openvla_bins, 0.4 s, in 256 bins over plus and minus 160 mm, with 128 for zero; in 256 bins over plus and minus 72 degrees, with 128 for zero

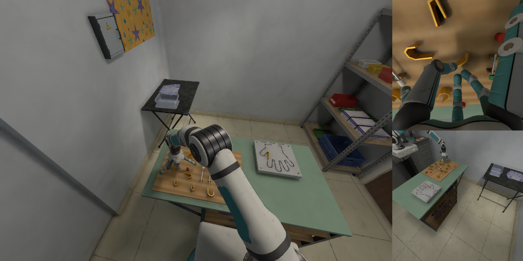R -124 232 956, 0 71 70, -30 -67 68, 14, tips 0 -15 146, 113 -37 129, 9 12 147, -8 12 146, -112 -37 130. Base. Head 11 44. Camera 1713, 0 -72 -70

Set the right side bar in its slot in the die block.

128 139 139 128 128 128 17 128 130 128 128 128 128 126 126 128 129 126 128 128 128 128 128 128 128 128 128
